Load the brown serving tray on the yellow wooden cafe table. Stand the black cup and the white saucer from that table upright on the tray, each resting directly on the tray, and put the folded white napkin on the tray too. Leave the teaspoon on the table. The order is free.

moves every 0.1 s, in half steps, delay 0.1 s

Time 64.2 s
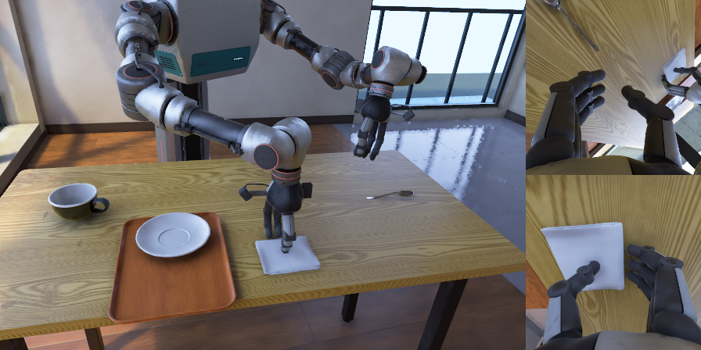C528 R515628422501600497479503598039t500471645i523527646m500527646r477527646e438557453 L570601481478591466451460423024t500521645i523480647m500480646r477480646e568570580

R500506492t500508498i500496499m500497499r500497499
R500504492t500509498i500495499m500496499r500496499
R502504491t500512497i500493499m500494499r500494499
R503502493t500512497i500493499m500493499r500493499
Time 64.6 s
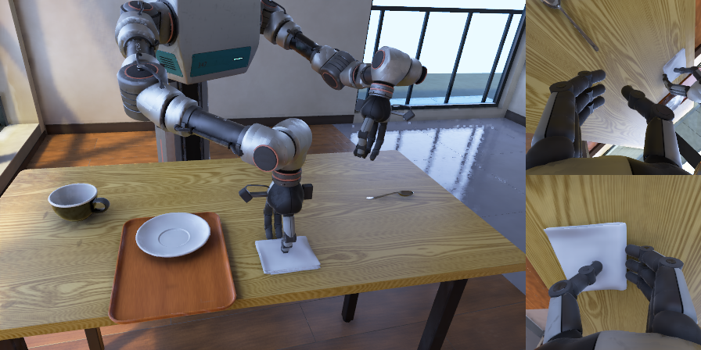C528 R515628420501600497479503598032t500476644i523525646m500525646r477525646e439557453 L570601481478591466451460423024t500521645i523480647m500480646r477480646e568570580

R501502494t500510497i500494499m500494499r500493499
R501502494t500508498i500494499m500494499r500494499
R501500494t500506498i500494499m500495499r500494499
R501500494t500505499m500495499
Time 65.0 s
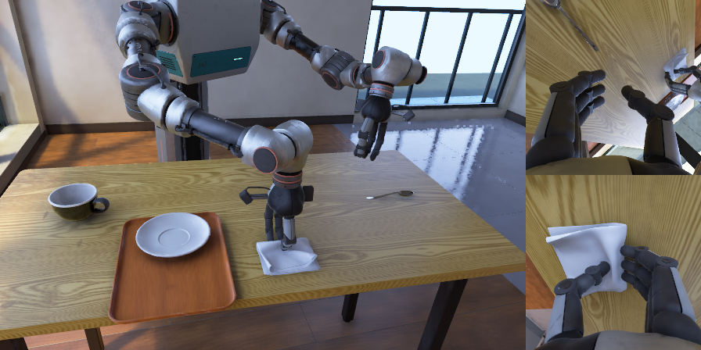C528 R515629419501600497479503598014t500487641i523518645m500518645r477518645e439557453 L570601481478591466451460423024t500521645i523480647m500480646r477480646e568570580

R503500493t500505500i500496500m500496500r500496500
R503500493t500504500i500496500m500496500r500496500
R501500496t500504500
R501500496t500504499i500496499m500495499r500496499
